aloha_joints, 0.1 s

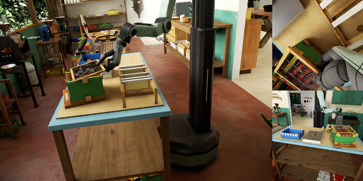R joints -44 22 79 -20 -65 -150, 659 401 1050, 94 27 -20, -19 -6 -98, 0, tips 20 57 146, 30 75 149, 8 75 148, -14 52 67. Torso joints 837. Base. Camera 557 1644 1403, -7 -91 -40, -99 12 -8
[-0.764, 0.381, 1.386, -0.349, -1.134, -2.616, 0.00, 0.020, 0.057, 0.146, 0.030, 0.075, 0.149, 0.008, 0.075, 0.148, -0.014, 0.052, 0.067, 0.837, 0.000, 0.000, 0.000]

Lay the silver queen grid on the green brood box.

[-0.768, 0.368, 1.378, -0.356, -1.114, -2.603, 0.00, 0.021, 0.062, 0.144, 0.030, 0.072, 0.148, 0.008, 0.072, 0.147, -0.014, 0.052, 0.067, 0.837, 0.000, 0.000, 0.000]
